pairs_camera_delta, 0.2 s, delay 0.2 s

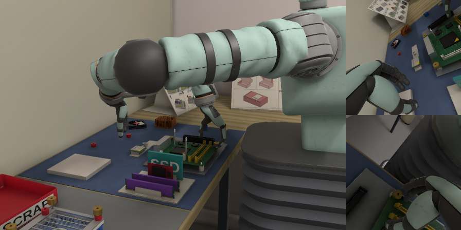R 114 77 1187, -28 86 44, 80 46 -39, 50, tips 13 10 105, 23 75 105, 5 70 105. L -139 43 1014, 1 96 27, 6 27 -96, 28, tips 13 -19 105, 20 -60 106, 6 -59 105. Base. Camera 449, 0 -96 -27

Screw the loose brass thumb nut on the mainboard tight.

R: position x=+25 y=+0 z=+1 rotation rx=+0.0 ry=+0.3 rz=+0.4 grip=-6 thumb thumb_x=+0 thumb_y=+0 thumb_z=+0 index index_x=-2 index_y=-7 index_z=+0 middle middle_x=+0 middle_y=-3 middle_z=+0 | L: position x=-1 y=+1 z=-1 rotation rx=+0.1 ry=+0.0 rz=-0.1 grip=+1 thumb thumb_x=+0 thumb_y=+1 thumb_z=+0 index index_x=+0 index_y=+0 index_z=+0 middle middle_x=+0 middle_y=+0 middle_z=+0 | base forward=+0 left=+0 turn_left=+0.0
